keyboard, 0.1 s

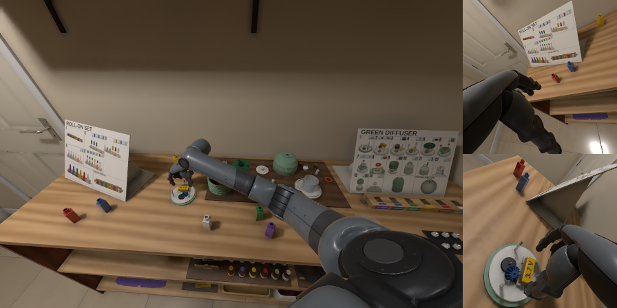R -225 551 486, 0 100 0, -97 0 24, 41, tips 17 7 124, 27 85 125, 6 44 74, -13 40 67. L -548 320 72, -1 100 -1, 43 -1 -90, 96, tips 17 13 122, 29 -106 123, 6 -107 125, -18 -107 121. Base. Head -25 38. Camera 611, 0 62 79, 100 0 0

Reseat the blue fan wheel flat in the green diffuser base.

R> d3 r9 k1 q1 j2 x12 thumb 0 6 0 index -1 -5 0
